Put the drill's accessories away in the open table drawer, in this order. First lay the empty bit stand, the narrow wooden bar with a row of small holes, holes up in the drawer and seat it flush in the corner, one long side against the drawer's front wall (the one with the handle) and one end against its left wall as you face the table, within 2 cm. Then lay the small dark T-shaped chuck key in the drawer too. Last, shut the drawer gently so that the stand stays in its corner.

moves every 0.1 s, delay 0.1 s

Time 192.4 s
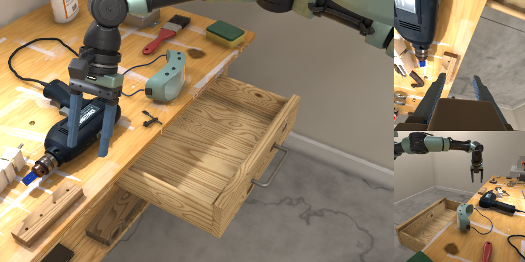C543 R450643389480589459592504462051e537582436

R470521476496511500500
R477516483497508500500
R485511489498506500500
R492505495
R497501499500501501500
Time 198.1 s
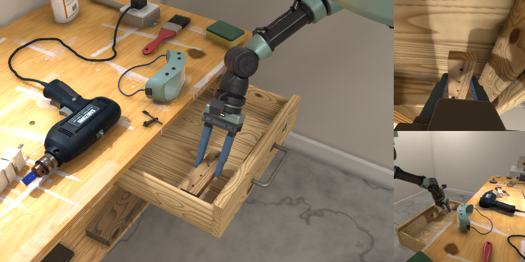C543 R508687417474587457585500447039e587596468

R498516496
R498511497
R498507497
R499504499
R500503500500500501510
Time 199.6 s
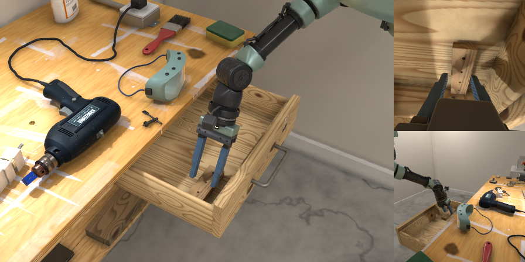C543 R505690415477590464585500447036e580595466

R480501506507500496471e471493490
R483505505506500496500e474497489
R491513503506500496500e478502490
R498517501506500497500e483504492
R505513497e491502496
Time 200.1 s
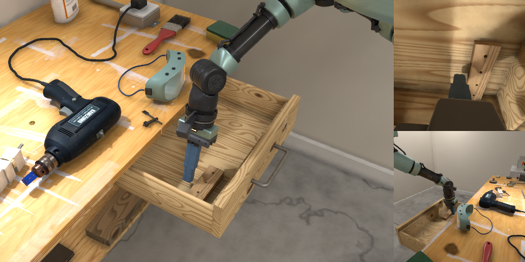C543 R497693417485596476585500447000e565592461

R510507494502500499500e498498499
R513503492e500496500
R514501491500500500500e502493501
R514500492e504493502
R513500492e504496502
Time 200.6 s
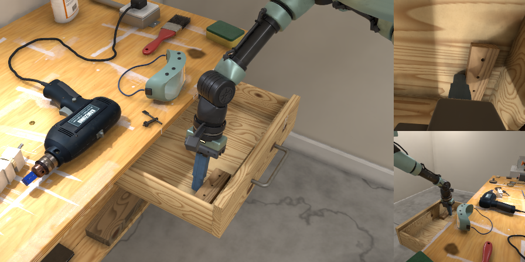C543 R503696414486597478585500447000e564591460

R510500494
R507500496
R505500497
R504500498
R502500499
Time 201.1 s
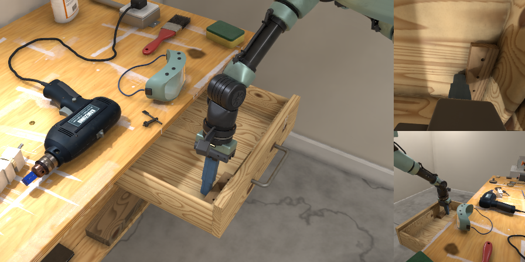C543 R508696411486597478585500447000e565590461

hold
hold
R496497502
R493493504
R493485504
R493476504
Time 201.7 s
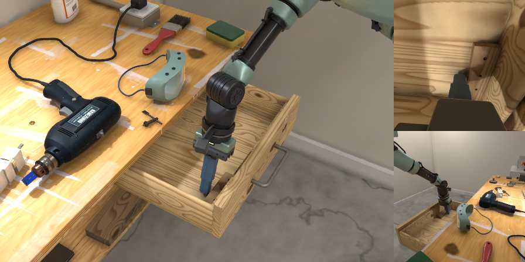C543 R507695412486597478585500447000e565589461

R493467506501502499500e503478499
R493459507502504498532e503471497
R492455508503505497500e502470495
R491455510504507496500e501471493
R488457513505508496500e498473491
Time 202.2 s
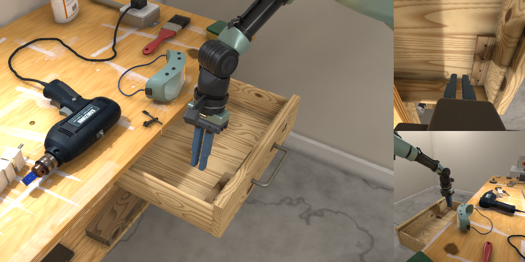C543 R503676415487597482582500443016e567577460

R485460515505508496500
R480468519505509495500
R475477522505509495500
R469488525505508496500
R466497527505508496500e472509485
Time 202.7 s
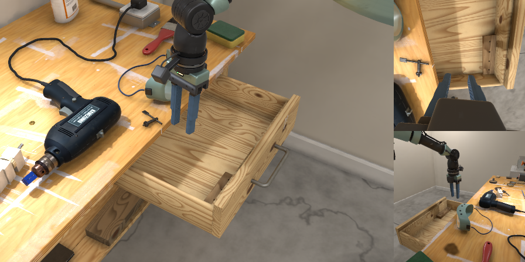C543 R493656425494600492571499430032e563567455

R468502526504507496500e472512484
R473503522503505497500e476513486
R481503515503504499500
R488502509
R495501505501501500500
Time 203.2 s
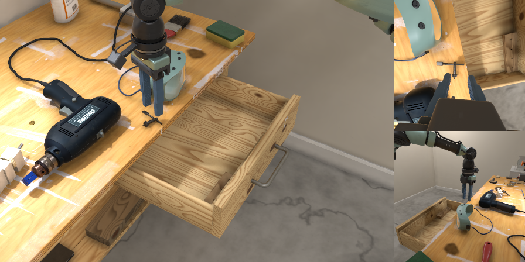C543 R478656437500600499563499422032e550573448

hold
R500500500
hold
R500501500
R500504500501499500500
R500509500501497500500
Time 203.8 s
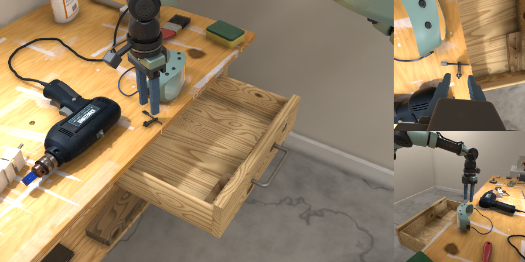C543 R476656438500600500562500422032e549574447

R500515500500495500500
R500519501500495500500
R500517501500496500500
R500513500
R500510500
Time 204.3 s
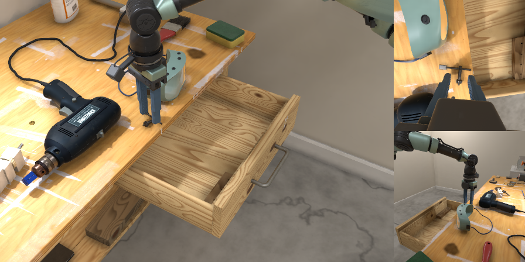C543 R476664438500600501568500427032e548579447

R500508500
R500505501
hold
R500500500
R500500500500500500468
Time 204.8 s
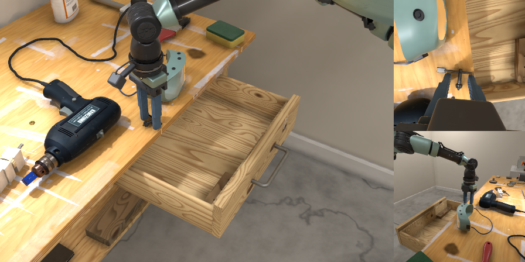C543 R477668438500600501568500427032e548581448

hold
hold
hold
R500499500
R500493500
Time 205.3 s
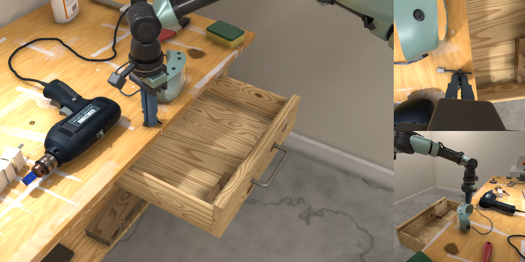C543 R477668439500600501568500427005e548581448

R501486500
R504480500500498500500e506484501
R508477500500496500500
R516482502500493500500
R524491503500489500500
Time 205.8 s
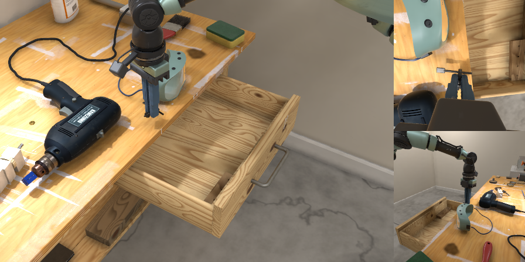C543 R478660439500600501570501429005e550575448

R531498504500485499500
R535500504499483499500
R537501505499482500500e533498519
R538501505500482500500e534500518
R537503504500482499500
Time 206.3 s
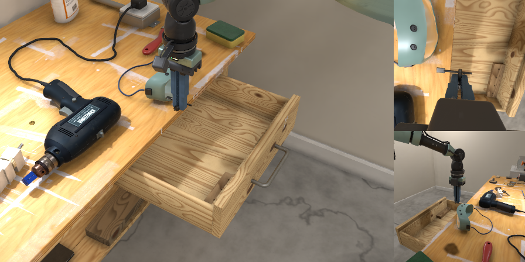C543 R495657441499600500587501451005e565570457

R534506504500482499500e529505513
R528516504500483499500e524516513
R520526503500485499500
R511536501500487499500
R505542501500489500500
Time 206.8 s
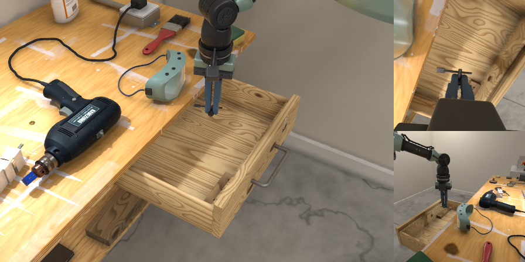C543 R512664443500600500598500482005e579575464

R501544500500491500500
R500543500500491500500e491522500
R500539501500492501500
R500533501501493501500
R500525500501495500500
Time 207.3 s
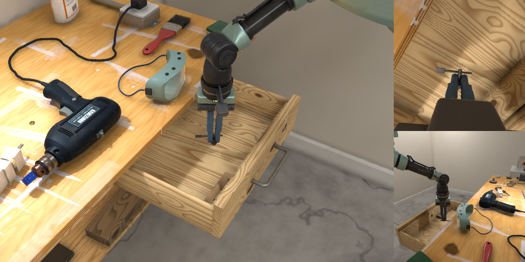C543 R513688443500600500600500500005e576589465

R500518500
R500512500
R500508500
R500504500
hold
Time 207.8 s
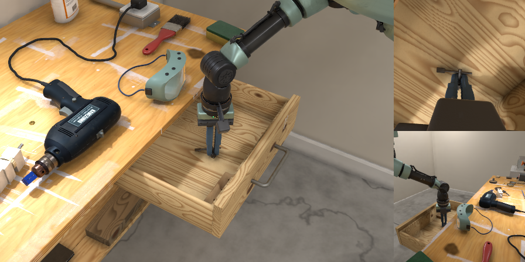C543 R513697443500600501600500505005e574595465

R500501500
hold
hold
R500501500500500500517
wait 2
R500500500
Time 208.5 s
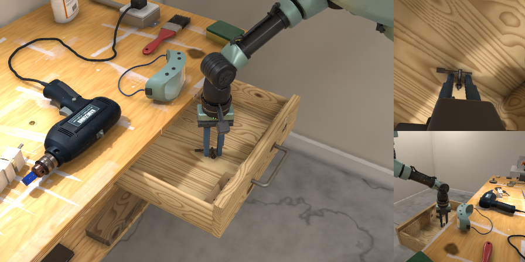C543 R513698443500600501600500505022e574596465

R500496500
R500490500
R500480500499498500500
R500469500498495499500e504480501
R501460500497491498500e506475501
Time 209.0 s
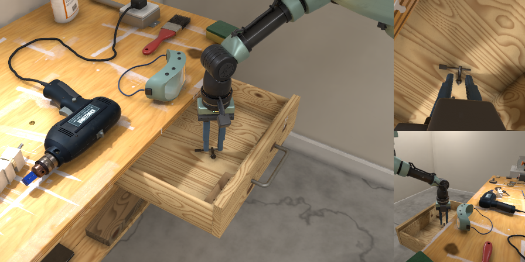C543 R513691443500600500600500507022e575593465

R501454500496488497500e507474500
R505456497496487497500
R512464493496486497500
R522476488496485497500
R531487482495485496500
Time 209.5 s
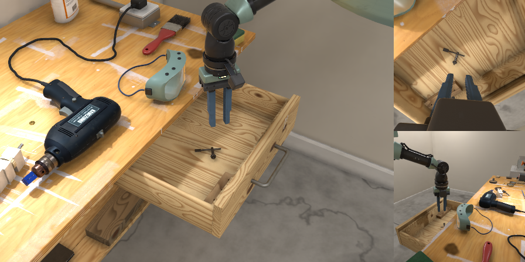C543 R517669441505600494595497531022e580581466

R539494477495485496500e520494503
R544499474495484496500e522494503
R547501473495484496500e521496502
R547502473495484496500e518498501
R544502474495484496500
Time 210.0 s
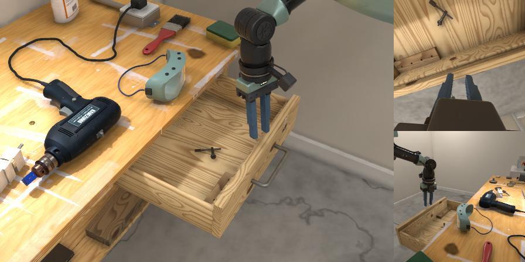C543 R540667427515598488581495558022e592577467

R540504477495485497500
R531510482497487499500
R520519488500489502500
R509528495502490505500
R500537500503490508500e494518502
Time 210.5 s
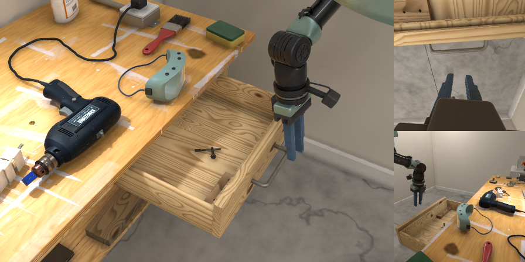C543 R556674417518598488564497577022e598579468

R496538502504491508500e493520503
R495533503503493508500e497519502
R494523503503495507500
R493513504502498505500
R491506506502499503500
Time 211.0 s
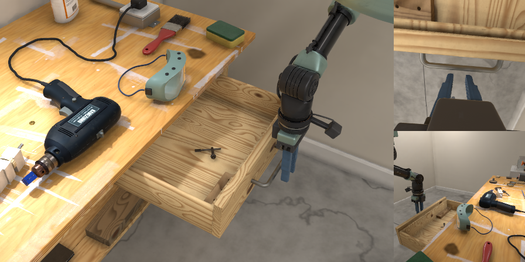C543 R554690418506600496553500585022e596589469

R490502507502500503500
R487500508502500504500
R480500512504500506500
R473501516506500509500
R468501520507501511500e497502500
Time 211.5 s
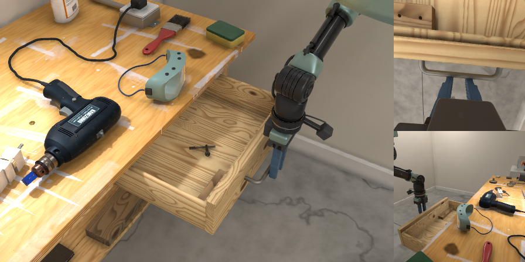C543 R547691423498600501553500585022e595591469

R465501522507501512500e497503500
R464501522507500512500e496506500
R464501522507500512500
R464501522507500512500
R464501522508500512500
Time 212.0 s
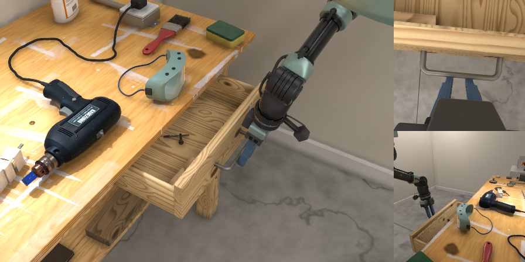C543 R529692434476596514553501585022e594594469

R465500522508501512500e496513499
R466500521507501512500e496511499
R466500521507500512500e496514498
R467500521507500512500e497515498
R467500521507500512500e496516497
